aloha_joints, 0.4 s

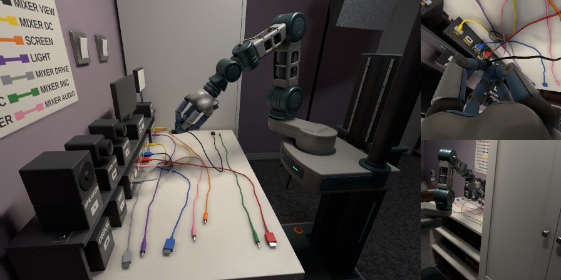R joints 59 -85 0 126 12 14 -75, 583 -7 162, 66 9 -75, -8 100 6, 18, tips 0 -25 157, 7 0 158, 0 11 160, -6 0 158. Torso joints 542. Base. Camera 553 721 430, -10 -91 -40, -99 10 1
[1.035, -1.484, 0.004, 2.193, 0.207, 0.239, -1.301, 0.11, 0.000, -0.025, 0.157, 0.007, 0.000, 0.158, 0.000, 0.011, 0.160, -0.006, 0.000, 0.158, 0.542, 0.000, 0.000, 0.000]

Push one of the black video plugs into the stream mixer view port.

[1.142, -1.419, 0.300, 2.066, 0.137, 0.063, -1.331, 0.01, 0.000, -0.002, 0.145, -0.028, 0.000, 0.131, 0.000, -0.028, 0.130, 0.027, 0.000, 0.132, 0.542, 0.000, 0.000, 0.000]
